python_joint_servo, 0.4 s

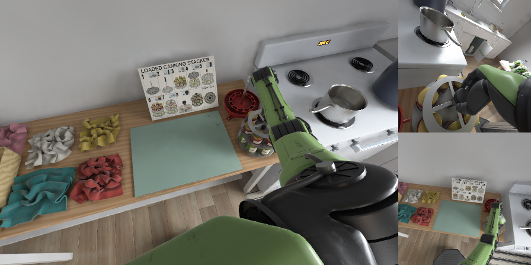R joints 31 34 52 -104 119, 447 -541 225, 8 3 -100, -78 -62 -8, 34, tips 15 21 124, 24 70 125, 6 70 124, -10 40 59. Torso joints 945. Base. Head -25 57. Camera 115 -30 886, 49 -23 -84, -42 -91 0
arm.servo_j([0.544, 0.594, 0.911, -1.810, 2.076])
arm.gripper.move(0.034)
arm.move_thumb(0.015, 0.021, 0.124)
arm.move_index(0.024, 0.070, 0.125)
arm.move_middle(0.006, 0.070, 0.124)
arm.move_ring(-0.010, 0.040, 0.059)
torso.move(0.945)
base.move(0.000, 0.000, 0.000)
head.move(-0.437, 0.996)

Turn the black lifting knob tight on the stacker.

arm.servo_j([0.792, 0.573, 0.489, -1.781, 2.424])
arm.gripper.move(0.019)
arm.move_thumb(0.015, 0.027, 0.124)
arm.move_index(0.023, 0.067, 0.125)
arm.move_middle(0.006, 0.067, 0.124)
arm.move_ring(-0.010, 0.041, 0.058)
